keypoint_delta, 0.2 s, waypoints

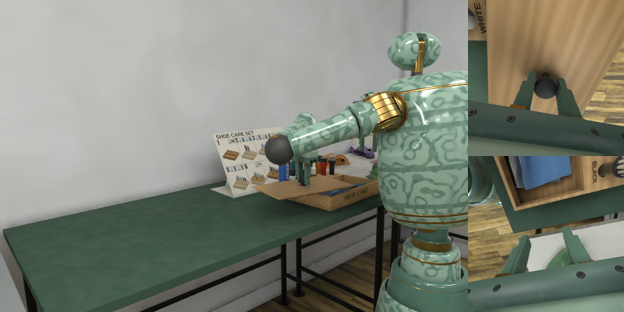R 581 280 1627, -1 100 0, -63 -1 77, 50. L 251 349 1374, -1 100 1, 46 1 -89, 31. Base. Camera 466, -1 18 98, 100 3 0

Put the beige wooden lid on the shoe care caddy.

R500500500500500500500500500 L526498515489500528516501472 B500500500
